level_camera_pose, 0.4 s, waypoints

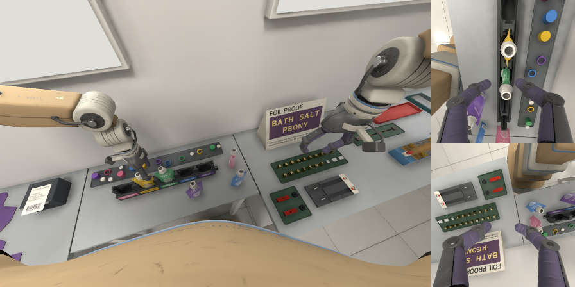R 286 343 219, 0 100 0, -100 0 0, 40, tips 0 -28 146, 0 28 147. L -272 540 244, 2 100 -1, -35 2 94, 40, tips 0 29 146, 0 -28 147. Base. Head 0 55. Camera 719, 0 82 57, 100 0 0
R571586305500600500400500500040t500500500i500500500 L432635311502600499465502594040t500500500i500500500 B500500500 E500500

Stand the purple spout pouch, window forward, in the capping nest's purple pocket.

R572586305500600500400500500039 L474634301501600500443500582041
